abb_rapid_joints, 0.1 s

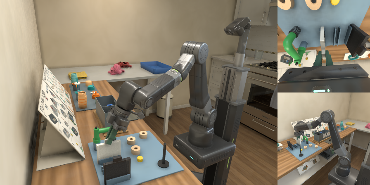R joints -16 33 73 -12 50 27, 683 79 112, 43 -4 -90, 9 100 0, 11. Torso joints 341. Base. Camera 908 745 573, -45 -83 -34, -88 47 3
MoveAbsJ [-16.2,32.9,73.0,-11.6,50.3,26.8], vmax, fine, tool0;
g_MoveTo 11.1;
Set_torso [340.5];
Set_base [0.0,0.0,0.0];

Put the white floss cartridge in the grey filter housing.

MoveAbsJ [-16.2,31.7,70.5,-11.0,53.9,25.9], vmax, fine, tool0;
g_MoveTo 0.0;
Set_base [-0.1,0.0,0.0];
